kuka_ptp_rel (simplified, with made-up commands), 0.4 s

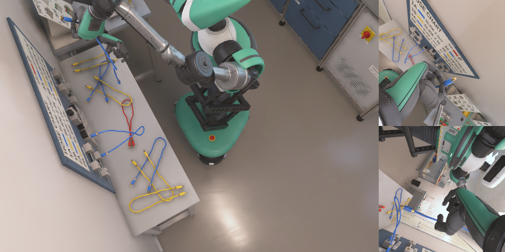R joints 78 67 -71 97 -21 79 17, 450 -138 1102, 36 89 -29, -93 37 0, 14, tips 17 27 107, 17 67 108, 6 43 74, -10 40 66, -21 39 60. L joints 137 3 -66 42 -87 95 -48, 528 -71 1482, 29 -87 -41, -50 -50 71, 0, tips 16 -37 107, 20 -52 109, 6 -45 62, -10 -43 55, -22 -42 51. Torso joints 268. Base. Camera 498 672 2209, -15 -33 -93, -88 48 -2

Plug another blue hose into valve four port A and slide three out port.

R: PTP_REL {A1 0.26, A2 -11.57, A3 -2.51, A4 -14.75, A5 -6.76, A6 12.79, A7 -6.42}
R: GRIP(13.8)
L: PTP_REL {A1 -0.03, A2 0.05, A3 0.01, A4 0.01, A5 0.00, A6 0.00, A7 -0.03}
